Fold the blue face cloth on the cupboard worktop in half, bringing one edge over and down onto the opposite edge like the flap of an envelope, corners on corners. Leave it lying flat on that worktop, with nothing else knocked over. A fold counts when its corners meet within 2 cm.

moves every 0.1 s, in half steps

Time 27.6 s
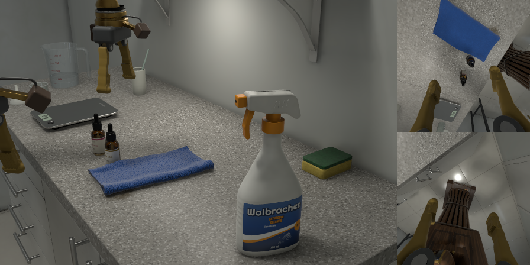C523 R431575380500600500482500402100e397511312 L454572490500600500468500405100e382485475

hold
hold
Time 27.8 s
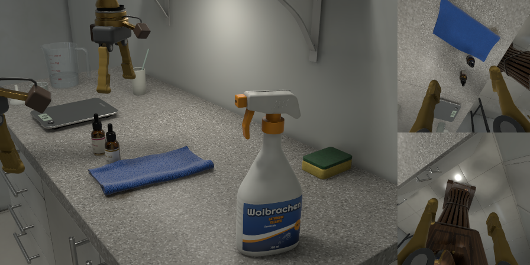C523 R431575380500600500482500402100e397511312 L454572490500600500468500405100e382485475

done
